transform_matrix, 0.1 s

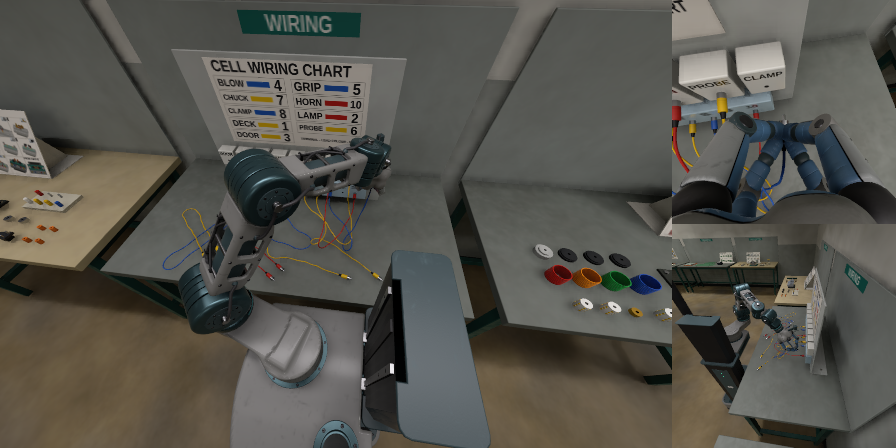R -106 -527 214, -10 -58 -81, -59 69 -42, 6, tips 0 -10 154, 7 0 153, 0 15 156, -15 0 155. Base. Head -83 52. Camera -51 89 737, 7 -62 -78, -99 -12 0
matrix: -0.800 -0.592 -0.099 -0.106 -0.435 0.685 -0.584 -0.527 0.414 -0.424 -0.805 0.214; gripper: 0.006; thumb: 0.000 -0.010 0.154; index: 0.007 0.000 0.153; middle: 0.000 0.015 0.156; ring: -0.015 0.000 0.155
base: 0.000 0.000 0.000
head: -1.450 0.902

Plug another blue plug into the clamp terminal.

matrix: -0.737 -0.675 -0.034 -0.094 -0.509 0.588 -0.629 -0.547 0.445 -0.446 -0.777 0.209; gripper: 0.000; thumb: 0.000 0.005 0.144; index: -0.017 0.000 0.135; middle: 0.000 -0.015 0.135; ring: 0.014 0.000 0.135
